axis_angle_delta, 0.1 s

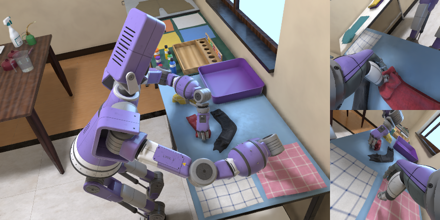R 585 -108 854, 0 0 -100, -17 99 0, 48, tips 15 15 124, 21 78 126, 4 79 125, -12 79 122. L 390 134 780, 6 13 -99, 17 97 14, 8, tips 16 -39 122, 21 -61 124, 4 -63 124, -12 -61 122. Base. Camera 302 -881 1876, -6 75 -66, 99 -3 -13

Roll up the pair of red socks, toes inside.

right position: 0.0 0.0 0.0; gripper: 4.8; thumb: 0.0 0.0 0.0; index: 0.0 0.0 0.0; middle: 0.0 0.0 0.0; ring: 0.0 0.0 0.0
left position: 0.1 0.3 0.1; rotation: -0.97 0.25 -0.07 0.6; gripper: 0.4; thumb: 0.0 -0.3 -0.1; index: 0.0 0.3 -0.1; middle: 0.0 0.2 0.0; ring: 0.0 0.1 0.0
base: 0.0 0.0 0.0
